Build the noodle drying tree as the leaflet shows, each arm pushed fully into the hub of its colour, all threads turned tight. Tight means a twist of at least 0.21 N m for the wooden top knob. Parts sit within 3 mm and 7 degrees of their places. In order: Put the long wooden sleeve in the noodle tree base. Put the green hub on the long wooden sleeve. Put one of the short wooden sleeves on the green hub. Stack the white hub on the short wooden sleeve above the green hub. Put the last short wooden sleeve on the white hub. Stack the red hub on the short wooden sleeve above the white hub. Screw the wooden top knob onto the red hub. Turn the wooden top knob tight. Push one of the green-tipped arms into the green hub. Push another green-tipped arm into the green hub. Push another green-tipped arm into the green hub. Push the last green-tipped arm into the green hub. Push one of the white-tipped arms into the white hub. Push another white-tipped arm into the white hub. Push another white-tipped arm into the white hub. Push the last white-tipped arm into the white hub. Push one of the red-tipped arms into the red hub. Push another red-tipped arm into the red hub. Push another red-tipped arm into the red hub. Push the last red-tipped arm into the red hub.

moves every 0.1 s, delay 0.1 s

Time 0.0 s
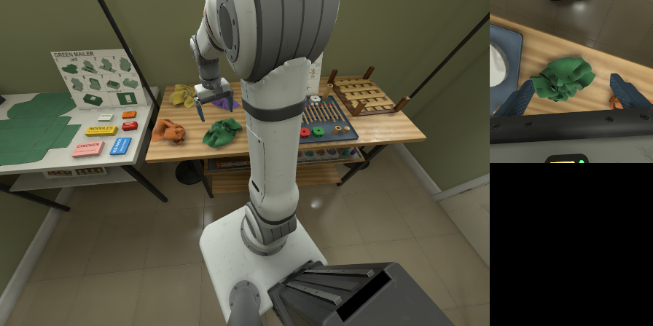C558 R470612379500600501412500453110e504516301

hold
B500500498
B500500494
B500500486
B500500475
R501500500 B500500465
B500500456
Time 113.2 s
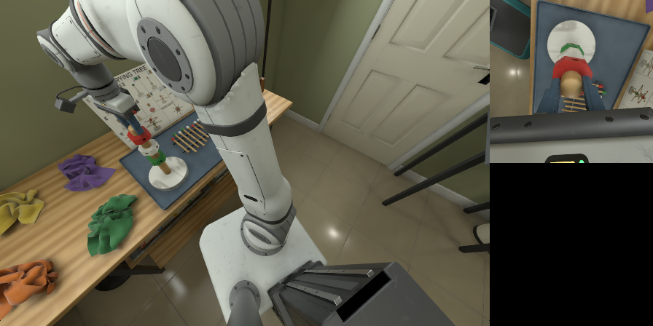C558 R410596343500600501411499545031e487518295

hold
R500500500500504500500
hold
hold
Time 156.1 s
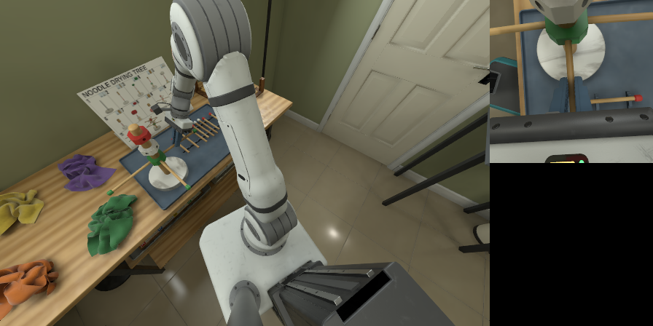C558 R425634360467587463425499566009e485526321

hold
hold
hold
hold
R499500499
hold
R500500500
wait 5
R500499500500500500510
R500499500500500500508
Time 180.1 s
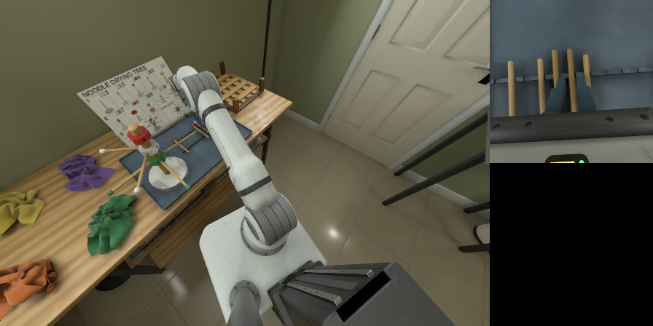C558 R445657410540585466435500424016e466572357

R500521500
R500518500
R500511500
R500504500
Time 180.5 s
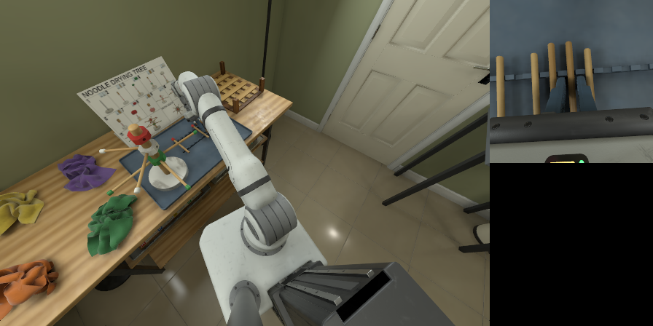C558 R445665410540585466435500424016e466576358

hold
hold
R500499500500500500496
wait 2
R500500499500500500497
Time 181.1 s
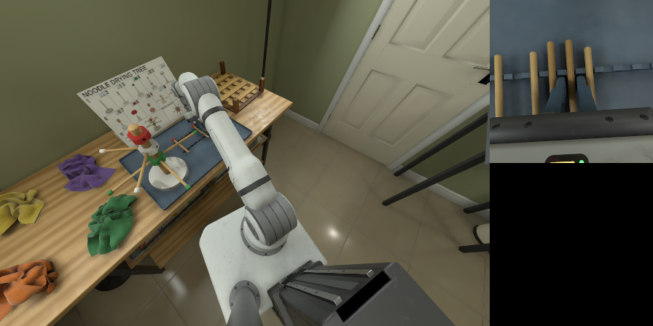C558 R445665411540585466435500424012e465576358

hold
R500500500500500500497
hold
hold
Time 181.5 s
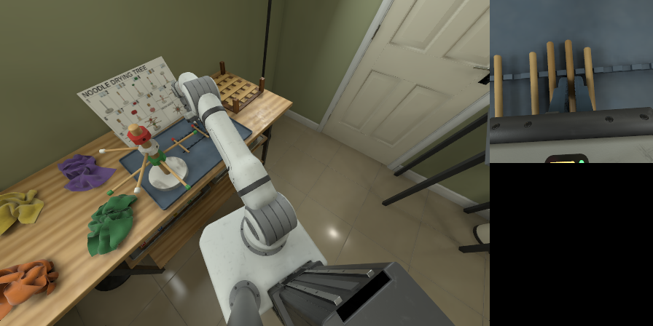C558 R445665410540585466435500424009e465576358

R500498500
R500489499500502500500
R502478496500505500500
R507470487500517500500
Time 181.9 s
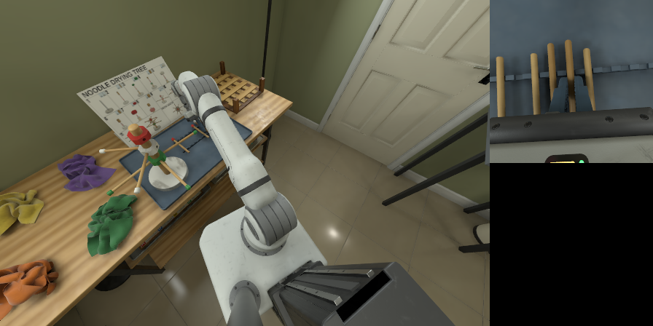C558 R445662410539585465434500425009e466576358

R513468476499530499500
R518465466499541499500
R519464459499547500500
R517463454500550500500
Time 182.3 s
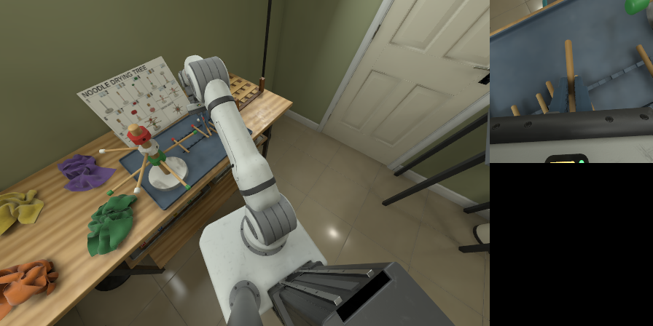C558 R450649400521585451408500461009e474562355

R514465450500550500500
R505467446501550500500
R497470442503550500500
R486472441502550499500
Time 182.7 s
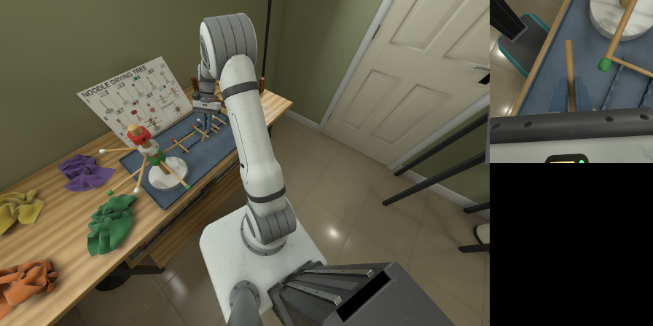C558 R454636379484586451404500529009e489537340

R479473443501550499500
R475474447500550500500
R474475451499549501500
R476478459499544502500
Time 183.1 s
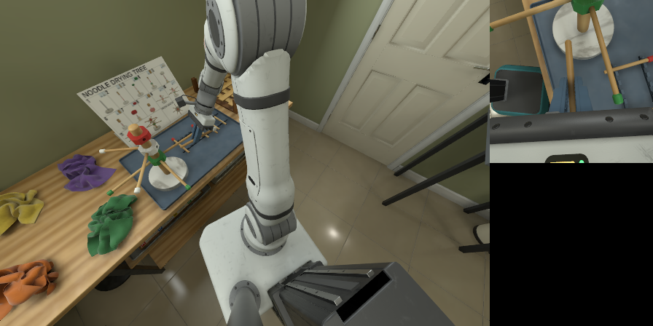C558 R445625357457586474446499584009e500519310

R478482469499536502500
R480488481499525502500
R483493490500515501500
R489498497500507500500
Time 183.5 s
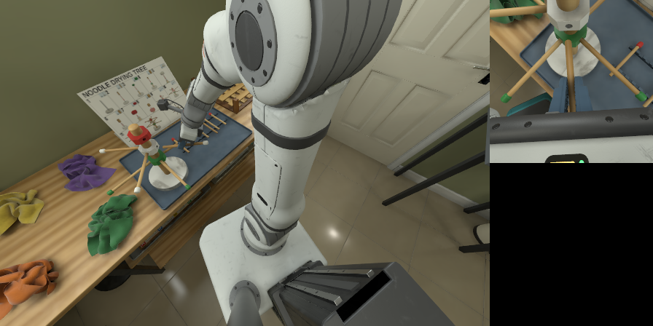C557 R436619345447585495489499599009e508513288

hold
hold
hold
hold
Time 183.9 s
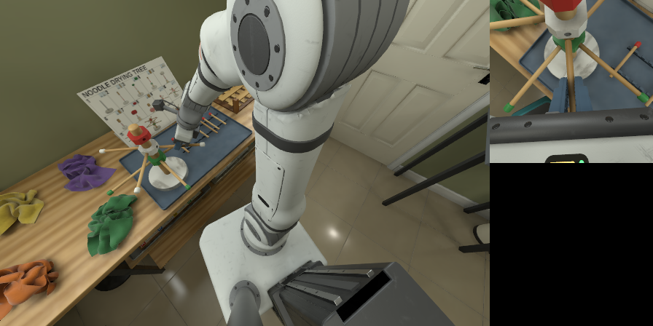C558 R435619345447585497493499600009e508513286

hold
R498499500500499501500
R496499500
R495500500
R495500500
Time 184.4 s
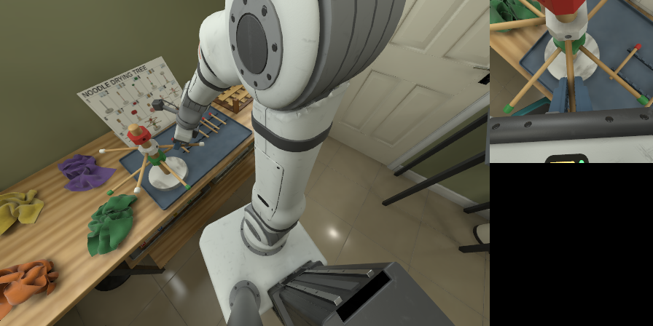C558 R434618345447585497492499600009e508513287

R495500500
R496500500
R495500499
R494500499
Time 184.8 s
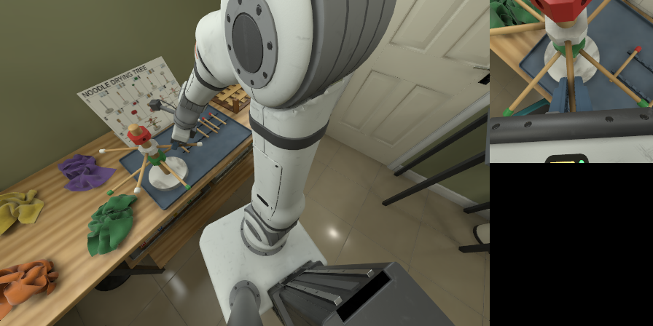C558 R432619345447585497492499600009e507513287

R494500499
R495500500
R495499500
R495499499
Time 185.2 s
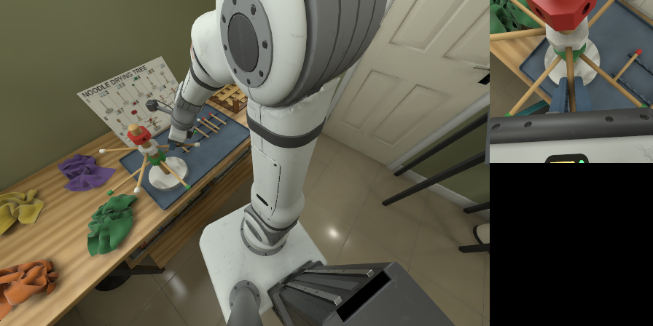C558 R429619345447585497492499600009e506513288

hold
R498500500
R498500500
hold
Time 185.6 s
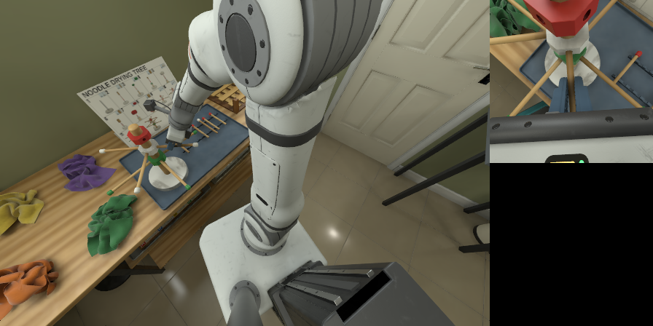C558 R428619345447585497492499600009e506513289

hold
R499500500500500500507
hold
R499499500
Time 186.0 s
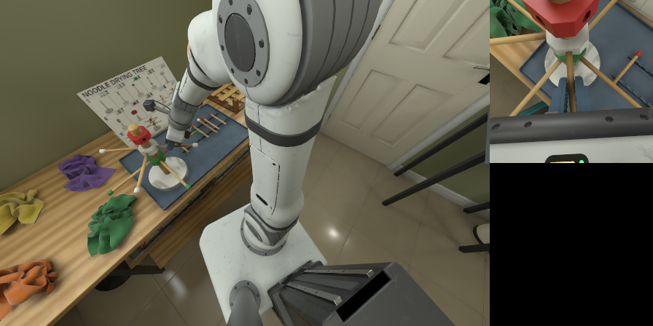C558 R428619345447585497492499600015e506513289

hold
hold
hold
R500498500
R500490500
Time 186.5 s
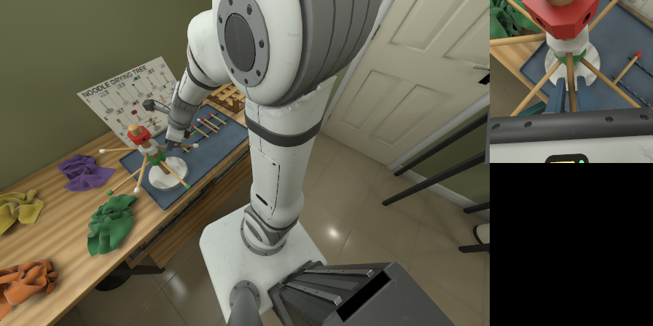C558 R428618344447585497492499600016e506513289

R501481502500497500500
R502479513500487501500
R504484529500475501500
R507494547499463500500
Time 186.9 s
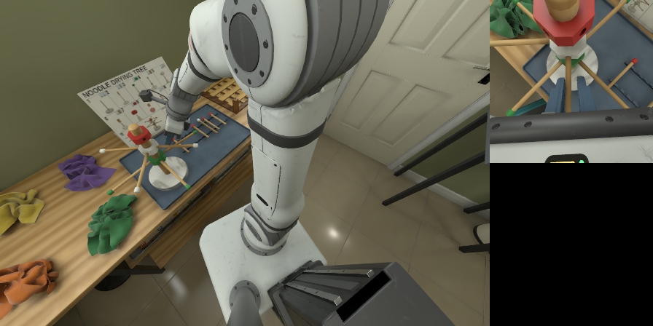C557 R428611348447584491481499598016e506513289

R512504557500454500500
R515516560501450499500
R517526558501450499500
R518534554502450498500
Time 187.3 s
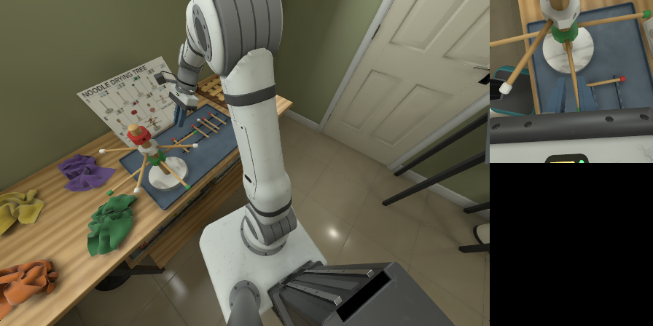C558 R433614370464585462426499567016e495521315

R518539552502450499500
R518542550502449500500
R517544549501449500500
R517545549500449500500
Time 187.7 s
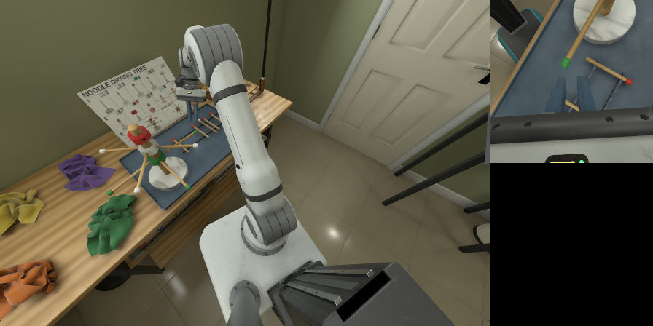C558 R441630392498586449400499502016e482542342

R516545548500450499500
R514543543500454499500
R510540536500460499500
R506534524500472499500
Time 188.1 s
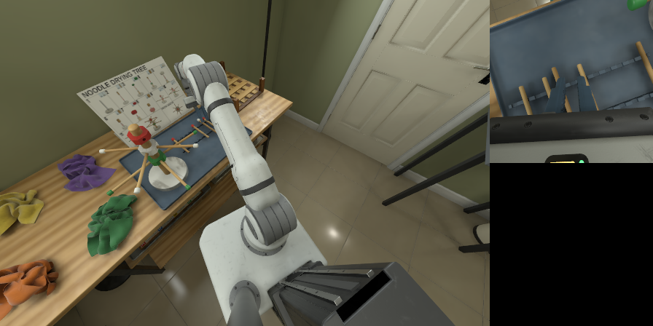C558 R448647410531585458420499440016e472565356

R503527513500483499500
R501515505501492500500
hold
hold
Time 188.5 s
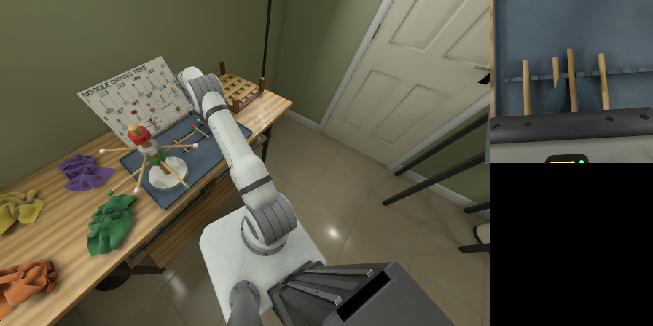C558 R449657416540585465435500424016e469576360

hold
hold
hold
R500508499
R500516499
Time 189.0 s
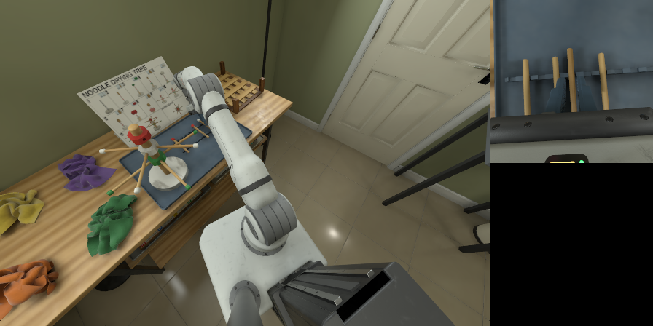C558 R449657416540585466435500424016e468575360

R500521500
R500518500
R500511500
R500504500
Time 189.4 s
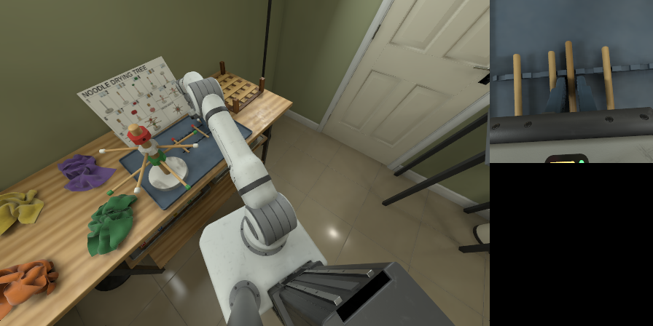C558 R449665415540585466435500424016e468579361

hold
hold
R501499499500500500496
hold
R500499500
